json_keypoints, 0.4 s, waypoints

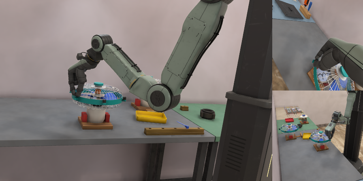R 631 77 176, 0 0 -100, 100 -5 0, 1, tips 18 41 148, 21 70 150, 8 53 77, -13 50 69. Base. Camera -369 885 466, 62 -76 -20, -75 -65 12
{"arm": {"points": [631.0, 77.3, 296.0, 620.3, 77.5, 176.0, 641.4, 76.3, 176.0], "thumb": [18.4, 41.0, 148.5], "index": [21.4, 69.7, 150.5], "middle": [8.3, 52.9, 77.3], "ring": [-13.2, 49.8, 69.1]}, "base": [0.0, 0.0, 0.000]}

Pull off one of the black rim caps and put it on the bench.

{"arm": {"points": [629.6, 80.7, 302.5, 619.4, 80.7, 182.5, 639.4, 79.6, 182.5], "thumb": [21.8, 47.3, 147.1], "index": [22.4, 63.3, 148.5], "middle": [8.3, 53.4, 76.2], "ring": [-13.7, 51.2, 67.7]}}
